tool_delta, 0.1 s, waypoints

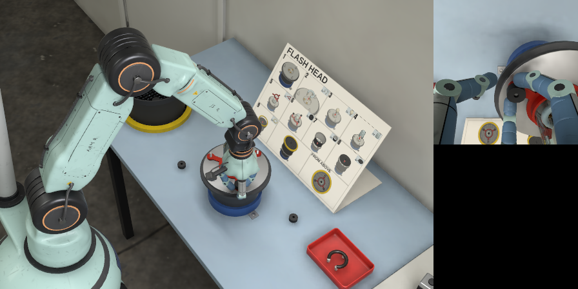R 58 1260 959, 0 100 0, -9 0 100, 29, tips 0 -20 146, 17 10 146, -20 19 148. Base. Camera 1408, 0 75 66, 100 0 0

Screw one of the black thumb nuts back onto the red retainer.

R484520501501500502494t500499500i500500500m504490498 B500500500
